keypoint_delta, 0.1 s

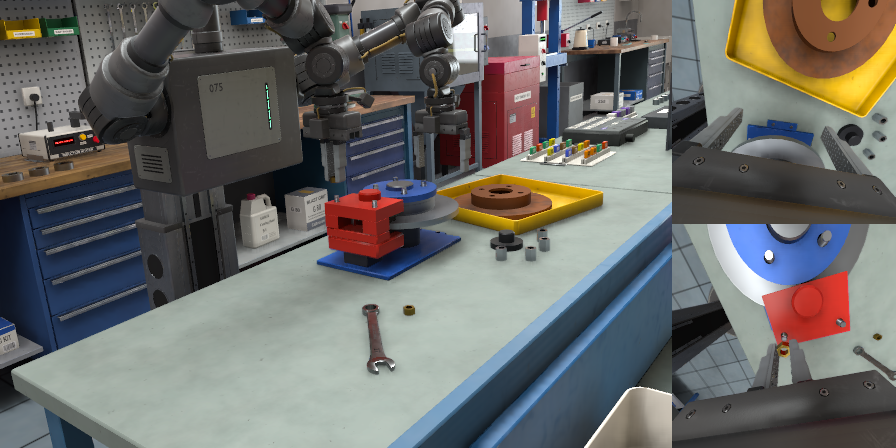R -22 276 1258, -1 100 0, 74 1 -67, 16. L 217 317 1482, 0 100 0, 72 0 -69, 110. Base. Camera 459, -2 29 96, 100 7 0

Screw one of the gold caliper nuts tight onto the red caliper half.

R500505500506500495494500505 L500500500 B500500500
